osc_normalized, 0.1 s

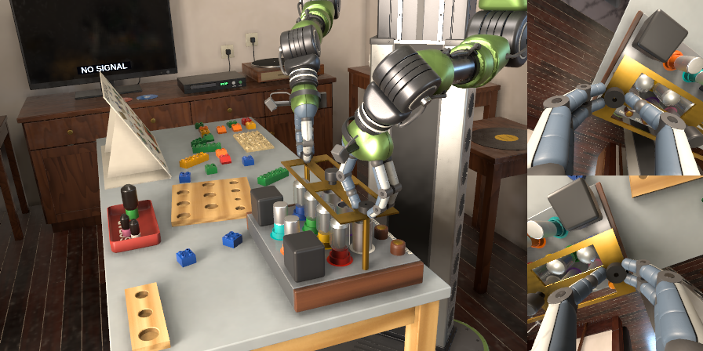R 265 -146 180, -1 0 -100, -85 -52 1, 20, tips 0 -19 145, 12 18 146, -12 19 146. L 457 65 179, 0 1 -100, -32 -95 -1, 26, tips 0 22 145, 12 -22 146, -12 -20 145. Base. Camera 1225 349 570, -78 -50 -38, -52 85 -6

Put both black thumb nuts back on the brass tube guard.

[-0.003, -0.001, 0.000, 0.001, -0.003, 0.222, 0.58, 0.000, -0.007, 0.001, 0.000, 0.009, 0.000, 0.000, 0.010, 0.000, -0.003, -0.002, 0.000, -0.009, -0.003, 0.217, 0.59, 0.000, 0.000, 0.000, 0.000, 0.000, 0.000, 0.000, 0.000, 0.000, 0.000, 0.000, 0.000]
